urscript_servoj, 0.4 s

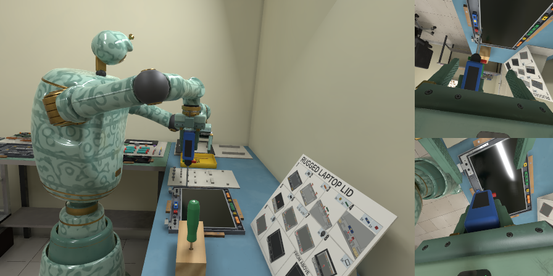R joints 117 22 -97 104 -107 104 -43, 445 -56 231, 0 0 -100, 100 0 0, 42. L joints 67 35 -54 110 -109 77 131, 465 10 207, 1 -79 -62, 100 1 1, 97. Torso joints 287. Base. Camera 550 -1070 488, -4 98 -21, 100 5 7
servoj([2.0381, 0.3912, -1.6949, 1.8128, -1.8718, 1.8122, -0.7462]) # right
rq_move(158) # right
servoj([1.1682, 0.6153, -0.9492, 1.9260, -1.9095, 1.3412, 2.2794]) # left
rq_move(29) # left
set_torso([0.287])
set_base([0.000, 0.000, 0.0000])

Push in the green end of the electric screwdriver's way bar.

servoj([2.0002, 0.2253, -1.6515, 1.8364, -1.8872, 1.7914, -0.5410]) # right
rq_move(181) # right
servoj([1.3159, 0.8199, -1.0368, 1.9901, -1.9293, 1.5884, 2.1761]) # left
set_base([0.000, 0.000, 0.0005])
